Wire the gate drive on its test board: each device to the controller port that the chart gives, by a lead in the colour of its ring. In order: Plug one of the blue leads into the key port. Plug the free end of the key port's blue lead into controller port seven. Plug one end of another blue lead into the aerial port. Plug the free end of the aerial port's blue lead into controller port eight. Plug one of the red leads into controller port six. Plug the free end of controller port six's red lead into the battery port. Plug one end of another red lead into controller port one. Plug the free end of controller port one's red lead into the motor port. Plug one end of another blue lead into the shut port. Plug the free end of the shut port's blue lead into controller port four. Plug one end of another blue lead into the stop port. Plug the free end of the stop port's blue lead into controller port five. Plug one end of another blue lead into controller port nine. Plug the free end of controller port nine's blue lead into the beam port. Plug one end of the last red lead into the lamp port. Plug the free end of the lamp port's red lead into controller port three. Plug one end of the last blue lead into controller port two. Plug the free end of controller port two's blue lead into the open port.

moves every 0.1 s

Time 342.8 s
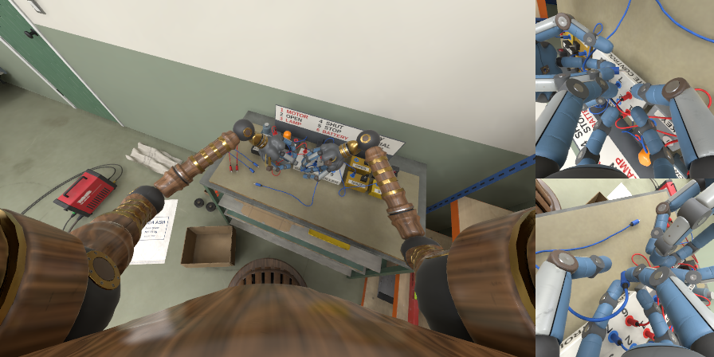C560 R544690372427569499499500600059t500461679i514500680m500540679r486500680e617656270 L526685379570571500450550429034t500527679i527500679m500473679r473500679e399646309 E500560

hold
hold
Rt500514503i497500498m500489501r503500498
Ri496499497r505500496
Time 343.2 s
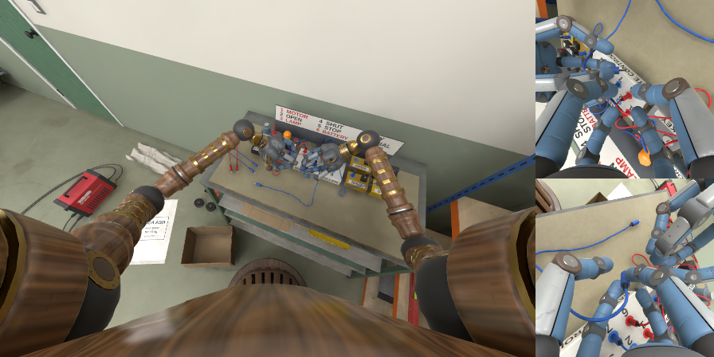C560 R544690372427569499499500600048t500468682i514500680m500535680r485500680e617656271 L526685379570571500450550429034t500527679i527500679m500473679r473500679e399646309 E500560

Rt500515501i494499496m500489501r507500495
Rt500517497i491499496m500489500r510500494
Ri489499496m500489500r512500494
Ri488500495m500489500r514500494
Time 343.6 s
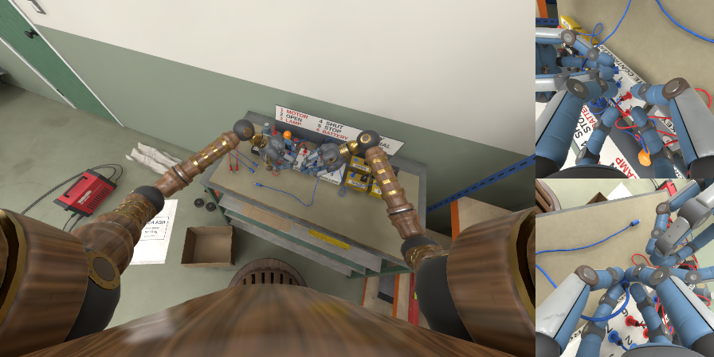C560 R544690372427569499499500600019t500485680i514500680m500524680r485500679e617656271 L526685379570571500450550429034t500527679i527500679m500473679r473500679e399646309 E500560

Ri486500494m500489499r516500494
hold
hold
Rt500503498i497500497m499494498r502499497
